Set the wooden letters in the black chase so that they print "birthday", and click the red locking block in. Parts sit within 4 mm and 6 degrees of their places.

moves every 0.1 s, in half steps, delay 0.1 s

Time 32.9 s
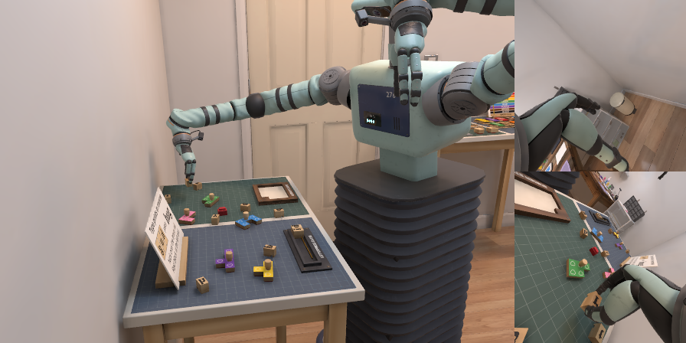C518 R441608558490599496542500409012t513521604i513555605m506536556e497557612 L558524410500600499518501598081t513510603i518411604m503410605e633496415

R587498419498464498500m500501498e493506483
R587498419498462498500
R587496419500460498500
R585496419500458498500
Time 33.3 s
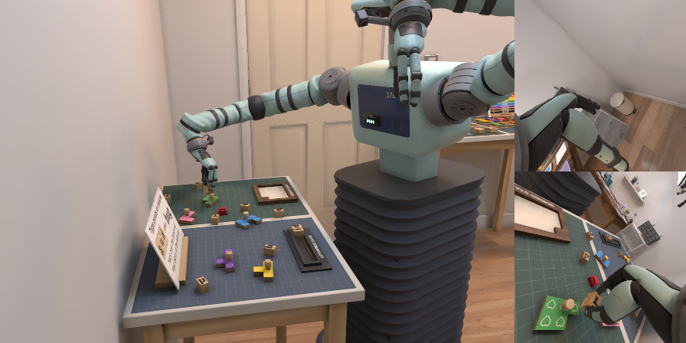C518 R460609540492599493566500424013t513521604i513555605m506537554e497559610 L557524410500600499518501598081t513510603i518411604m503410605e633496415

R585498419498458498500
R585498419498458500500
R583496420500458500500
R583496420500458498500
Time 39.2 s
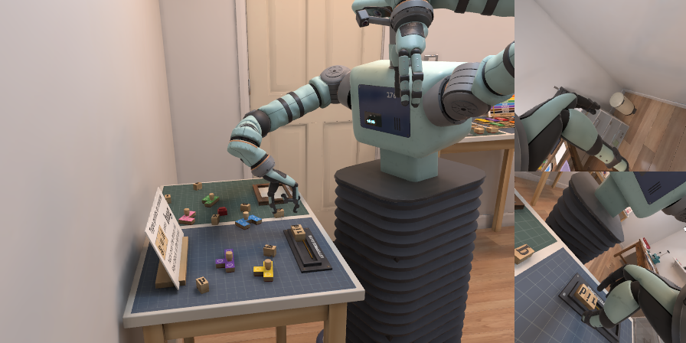C518 R511606488500599487600500501026t513512604i513566606m506536562e497564559 L558524409500600500518500598081t513510603i518411604m503410605e633496415

R411498569496534501500
R411496569494538501500
R413496569494540501500
R413498569494540503500
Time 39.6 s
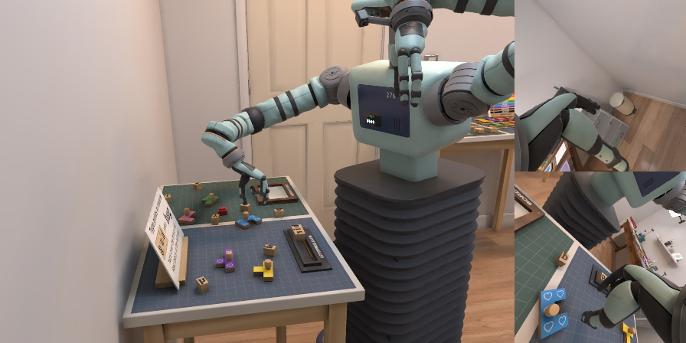C518 R491606503496599484596499474026t513512604i513566606m506536562e493564579 L558524410500600500518501598081t513510603i518411604m503410605e633497415

R413498567494540503500
R413498567494542503500
R413498567496542503500
R413498567497542505500
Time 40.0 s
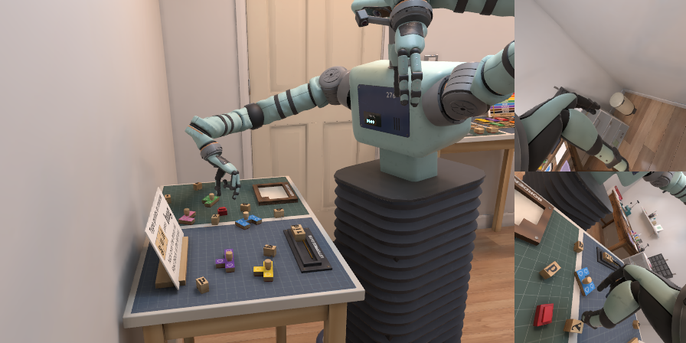C518 R471606518489598482583499445026t513512604i513566606m506536562e494564595 L558524410500600499518501598081t513510603i518411604m503410605e633497415

R413498567495542507500
R413496567495540505500
R413496567497540505500e502486524
R414498564497538507500
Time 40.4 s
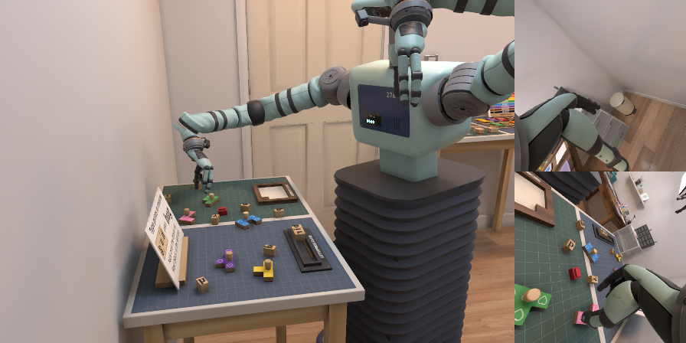C518 R448606535480597484559499419026t513512604i513566606m506536562e496561606 L558524410500600499518501598081t513510603i518411604m503410605e633497415

R414498564497536507500
R412498565499532504500
R416502562499530504500
R434518549499524506500
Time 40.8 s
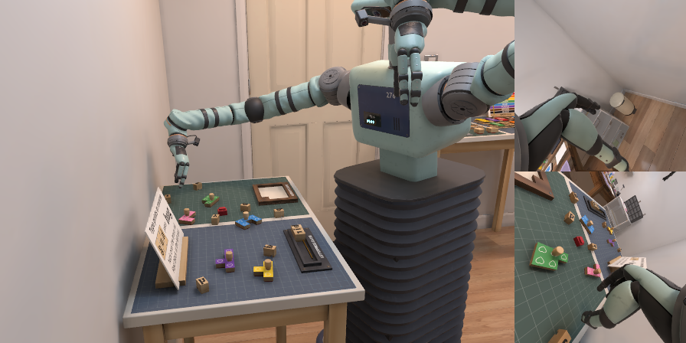C518 R431606548474596488539499408026t513512604i513566606m506536562e496560606 L557524410500600499518501598081t513510603i518411604m503410605e633497415

R454534535501518506500
R475532519
R494526503
R504514497
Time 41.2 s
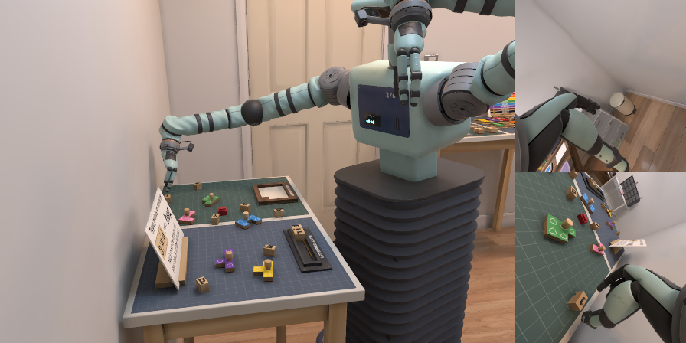C518 R422613555471595491529499404026t513512604i513566606m506536562e494561600 L557524410500600499518501598081t513510603i518411604m503410605e633497415

hold
hold
hold
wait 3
R506496497
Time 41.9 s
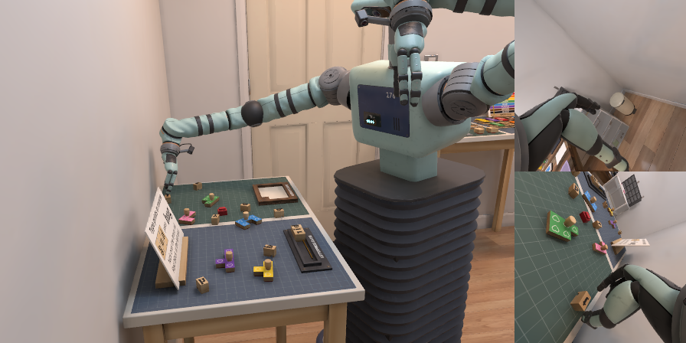C518 R422615555470595491529500404026t513512604i513566606m506536562e494562600 L557524410500600499518501598081t513510603i518411604m503410605e633497415

hold
hold
hold
R504506499t500505500i500494500
R504514499
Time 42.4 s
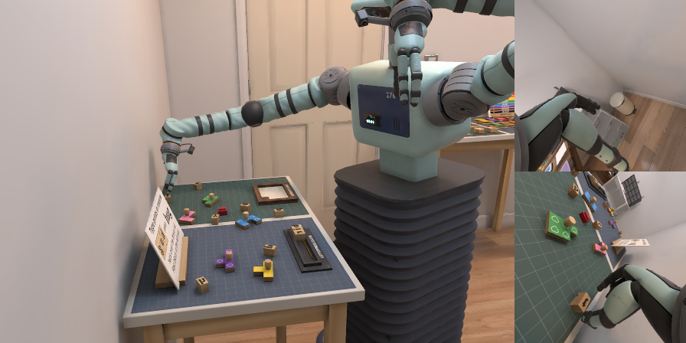C518 R422615554470595491529500404026t513512604i513566606m506536562e494562600 L557524410500600499518501598081t513510603i518411604m503410605e633497415

R504518499500498500500t500505500i500494500
R504518501t500504500i500494500
R502512502t500504500i500494500
R502506500t500504500i500494500
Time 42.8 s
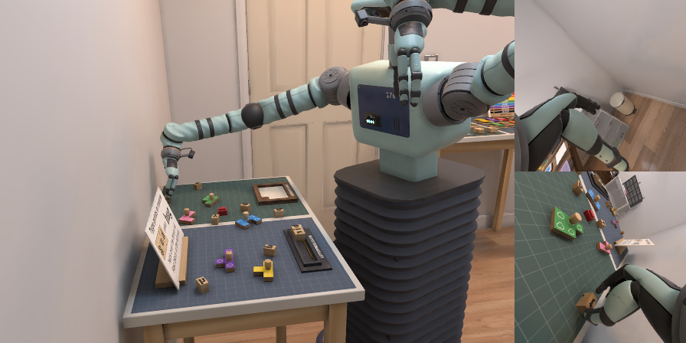C518 R422619554471595491530500405017t513517604i513559606m506536562e495564598 L557524410500600499518501598081t513510603i518411604m503410605e633497415

Rt499501500i500493500
Rt500504499i501494498
Rt501510498i502490497m500500498
R502494502t501516496i502487495m500500497
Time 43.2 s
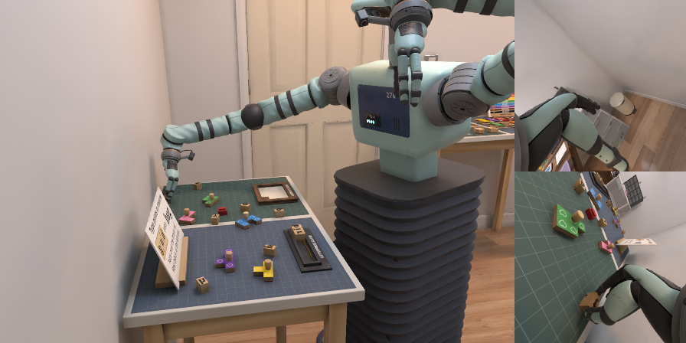C518 R422620554471595491530500405014t513518605i513554606m506536562e494564597 L558524410500600499518501598081t513510603i518411604m503410605e633497415

R504480501
R506462499t501516496i501487495m500500497
R522446486500494500500i502486496m500500497
R540442472500486500500t501515497e502480534
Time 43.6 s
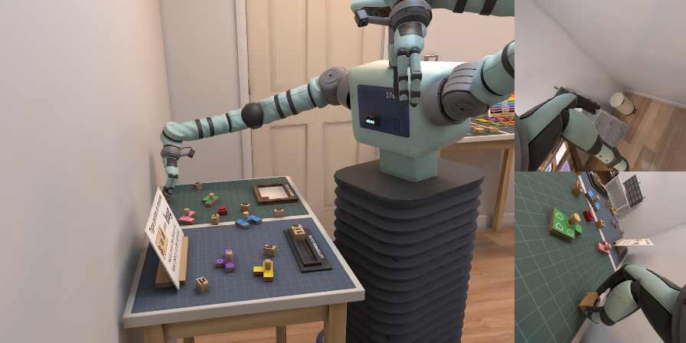C518 R422616554471595491530500404013t513520604i513554605m506536559e495563599 L557524410500600499518501598081t513510603i518411604m503410605e633497415

R565462454500478500500m500500497
R584484438500472498500
R589494433498468498500
R591498431498466498500m500500498
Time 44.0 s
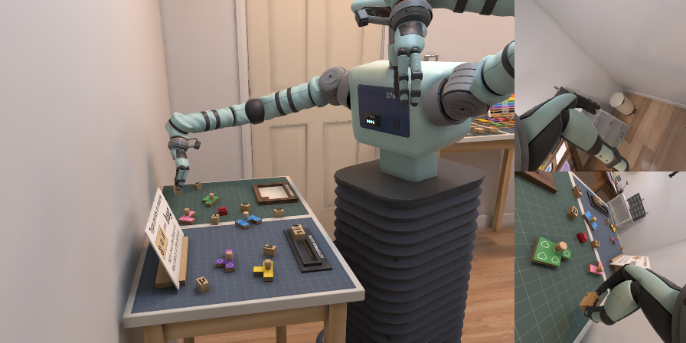C518 R435609544472595487544501410013t513520605i513554606m506536556e496561607 L558524410500600499518501598081t513510603i518411604m503410605e633497415

R593498430500464498500
R593498430500462498500
R591496431498460498500m500501499
R591496429498458498500
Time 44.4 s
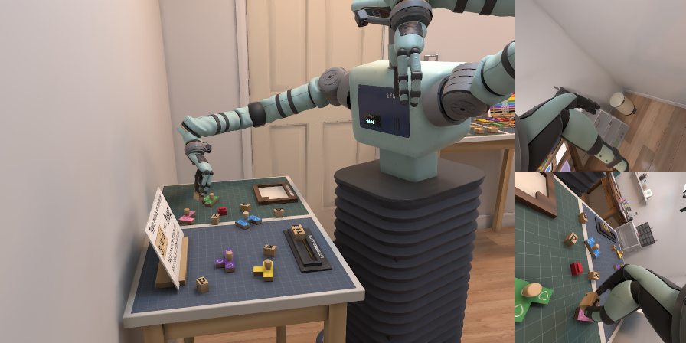C518 R455609528477595480566501425013t513520605i513554606m506536554e497564606 L557524410500600499518501598081t513510603i518411604m503410605e633497415

R591498431500458500500
R589498433500458500500
R589496431500458498500
R589496431500460498500e494504432
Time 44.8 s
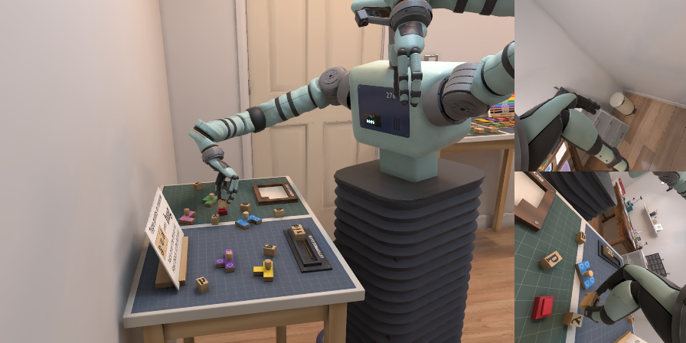C518 R475609512484595474586500450013t513520605i513554606m506537553e496567596 L557524410500600499518501598081t513510603i518411604m503410605e633497415

R589496433500460500500
R589498433500460500500
R589498433500462500500
R589496433498466500500
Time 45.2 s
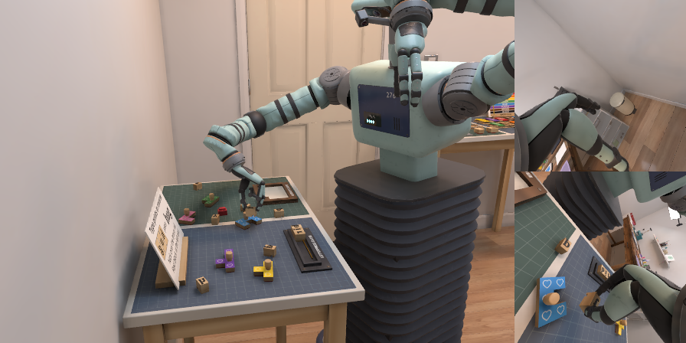C518 R495609496493595470598500479013t513520605i513554606m506537553e495568580 L558524410500600499518501598081t513510603i518411604m503410605e633496415

R589496431498468498500
R585496434500470498500
R577500443500476500500
R563504454498482500500
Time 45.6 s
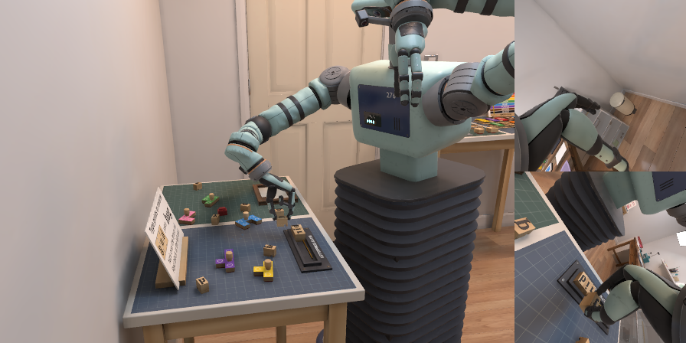C518 R514609480502595470600500504013t513520605i513554606m506537553e498569561 L558524409500600499518501598081t513510603i518411604m503410605e633496415

R540510472498490500500
R519514491500496500500
R506508499
hold
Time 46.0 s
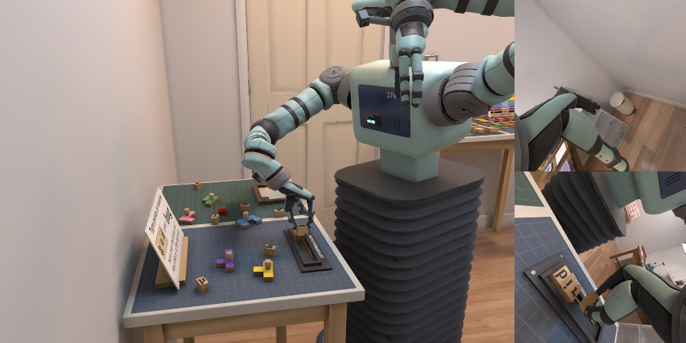C518 R524611473504595470599500514013t513520605i513554606m506537553e503570552 L558524409500600499518501598081t513510603i518411604m503410605e633496415

R501498504498500500500
hold
hold
hold
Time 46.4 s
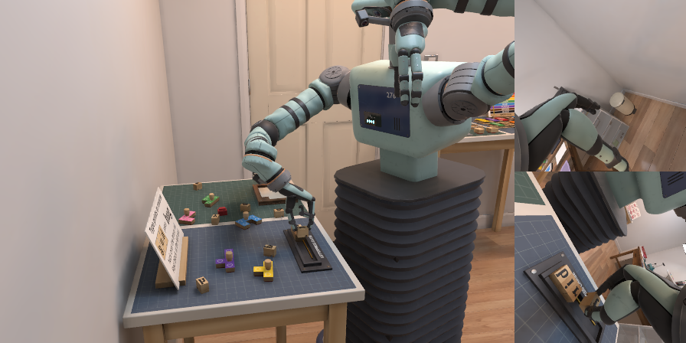C518 R524612473504595469599500514013t513520605i513554606m506537553e503571552 L558524409500600499518501598081t513510603i518411604m503410605e633496415

hold
R499498504
R497498505
hold
R501496504
hold
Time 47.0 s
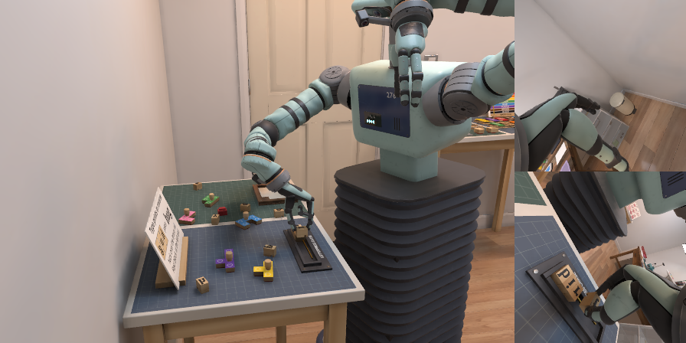C518 R524612473504595469599500514013t513520605i513554606m506537553e503571552 L558524409500600499518501598081t513510603i518411604m503410605e633496415

hold
R505506505499498508500
R507512507497496519500
R507514505496498521500
R507514505497500519500
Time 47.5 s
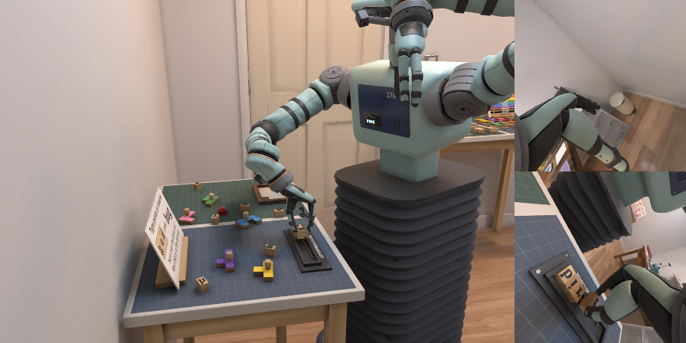C518 R524614474498595469599507515013t513520605i513554606m506537553e503571553 L558524409500600499518501598081t513510603i518411604m503410605e633496415

R505508503
R503504504
R503502504
R505500503
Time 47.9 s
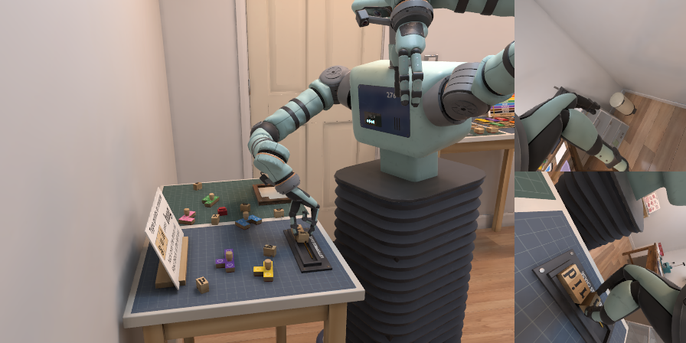C518 R525616474490594468598515515013t513520605i513554606m506537553e503572554 L558524409500600499518501598081t513510603i518411604m503410605e633496415

R503502504501500494500
R499504504501500486500
R495508505503500481500
R493508507502500479500
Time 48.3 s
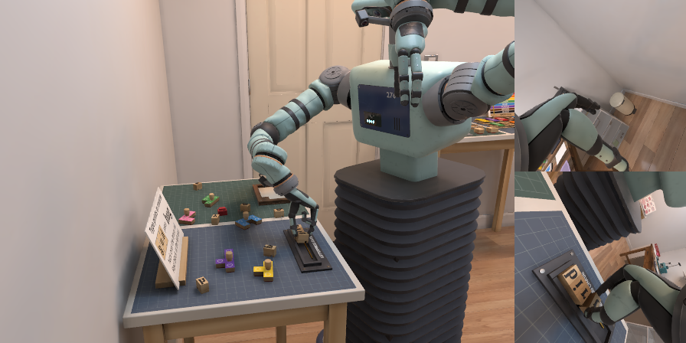C518 R525617474497595468599508515014t512519605i513553605m506537553e504573554 L558524409500600499518501598081t513510603i518411604m503410605e633497415

R497504507501500486500
R499500506t503516496i502488496
hold
hold
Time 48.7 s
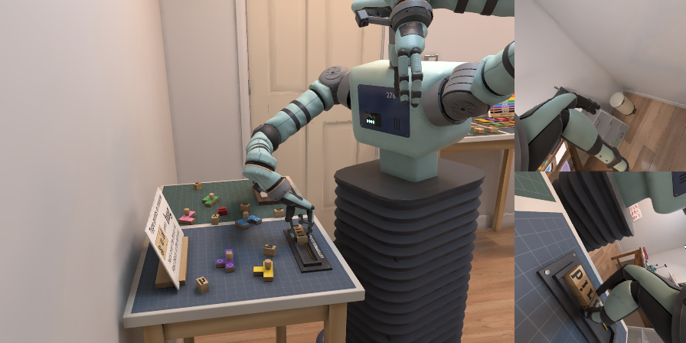C518 R524619475505595470599500515014t512519605i513553606m506537553e504574554 L558524409500600499518501598081t513510603i518411604m503410605e633496415

hold
Rt501512497i501491497
R503496504t500504499i500497499
Rt500499500i500501500
Rt500499500i500501500
Rt500498500i500502500
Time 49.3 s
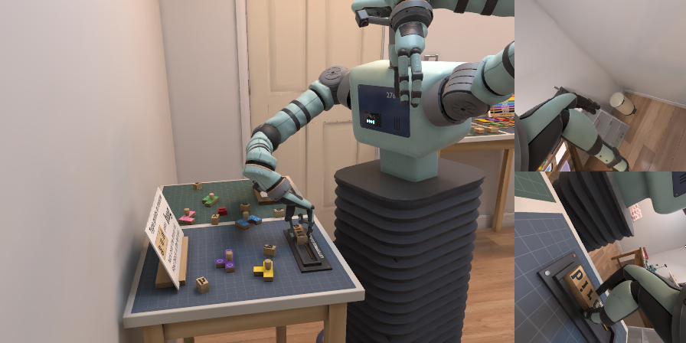C518 R524618475505595470599500515016t513517605i513555606m506537553e504574554 L558524409500600499518501598081t513510603i518411604m503410605e633496415

R500492502t500498500i500502500
R500484502t500495500i500507500m500500501
R500474502t500493500i500511500m500499505
R500462502t500496500i500509500m500500505
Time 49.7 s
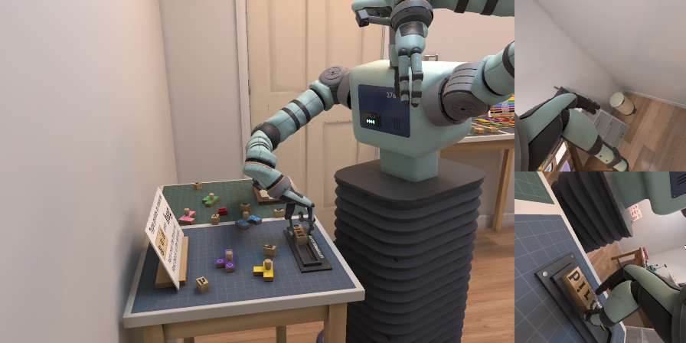C518 R524616475505595470599500515022t512514605i513559606m506537554e504574554 L558524409500600499518501598081t513510603i518411604m503410605e633496415

R500452502504500499500t500499500m499500505
R502450500523500502500t500502500m499500505
R502456498542500507500
R502466498540500507500
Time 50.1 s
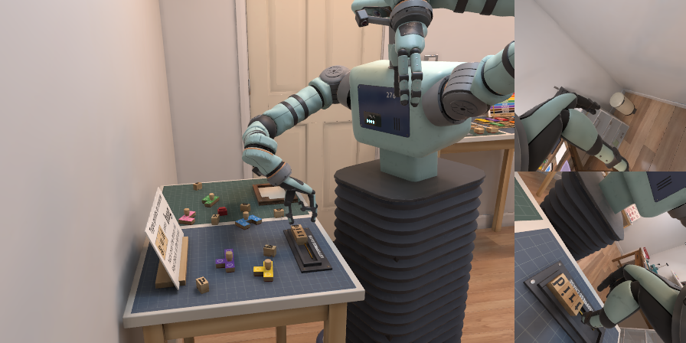C518 R524607475503598481599499515027t513512605i513566606m505537560e501566551 L558524410500600499518501598081t513510603i518411604m503410605e633496415

R502474498529500505500m500500501
R502484502517500503500
R501492504
hold
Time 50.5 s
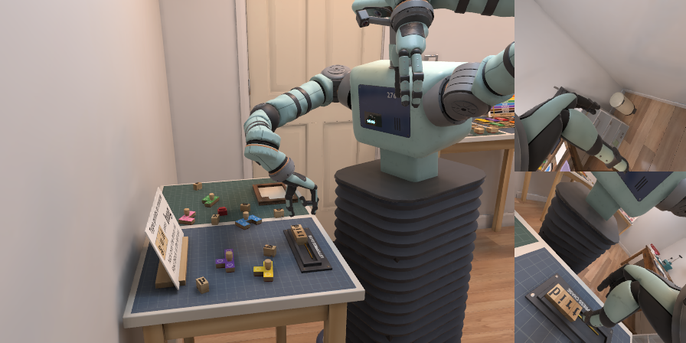C518 R524603475500600500599500515026t513513605i513566606m505536562e503556541 L558524409500600500518501598081t513510603i518411604m503410605e633496415

hold
hold
hold
R502498502
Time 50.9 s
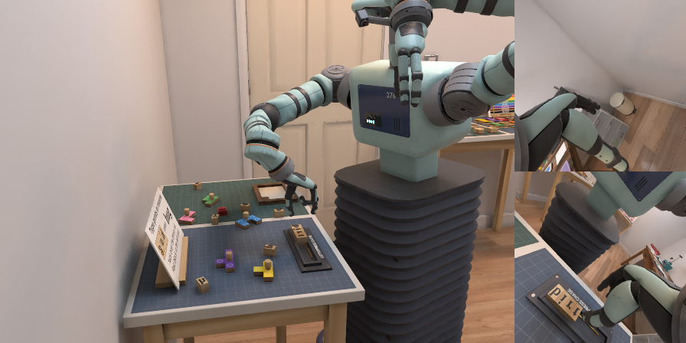C518 R524603475500600500599500515026t513513605i513566606m505536562e503556541 L558524409500600499518501598081t513510603i518411604m503410605e633496415

hold
R503498504
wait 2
B500500499
R500498502 B501503491
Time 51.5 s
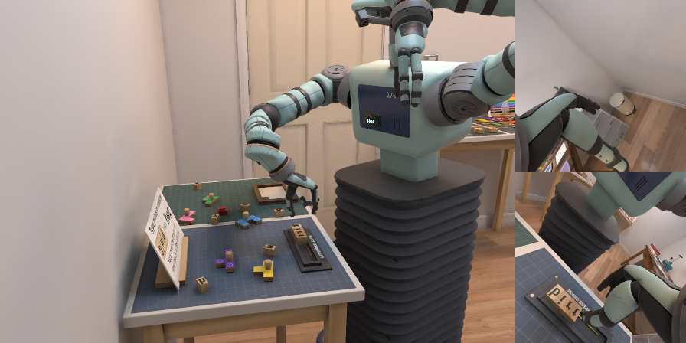C518 R524603475500600500599500515026t513513605i513566606m505536562e503556540 L558524409500600499518501598081t513510603i518411604m503410605e633496415

B502507475
B504511459
B505514446
B506516439
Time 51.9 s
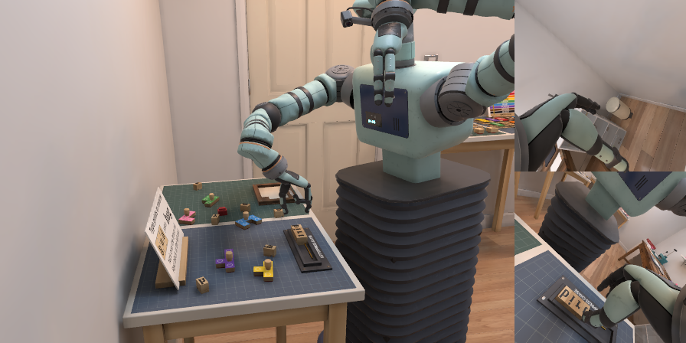C518 R519603479500600500600500506026t513513605i513566606m505536562e504556545 L547524411500600499527501596081t513510603i518411604m503410605e624497411

B507517436
B506516440
B505514448
B504510461
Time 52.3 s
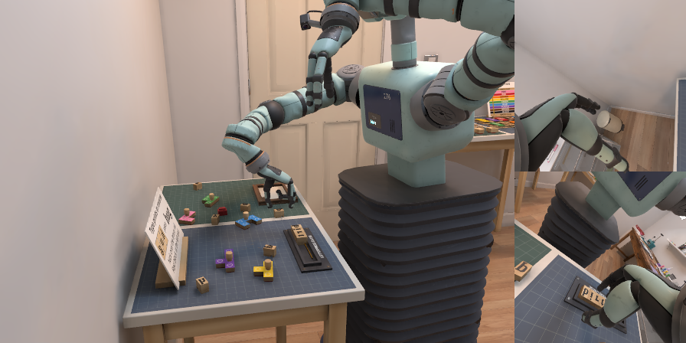C518 R509603490500600500599500485026t513513605i513566606m505536562e509556559 L522524418500600500546500589081t513510603i518411604m503410605e596496401

B502506478
hold
hold
hold
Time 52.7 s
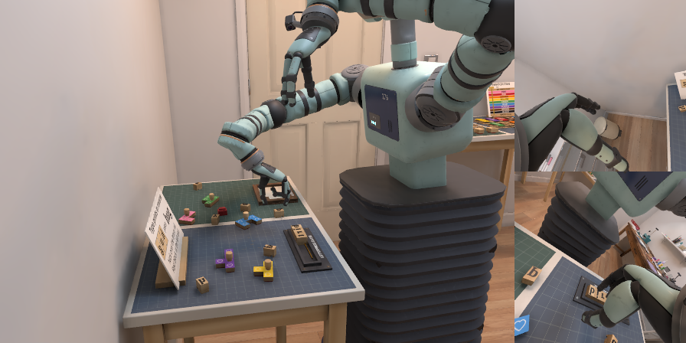C518 R508603493500600500598500481026t513513605i513566606m505536562e510556562 L518524420500600500550501587081t513510603i518411604m503410605e591496400

hold
hold
hold
Li499500500m500504500
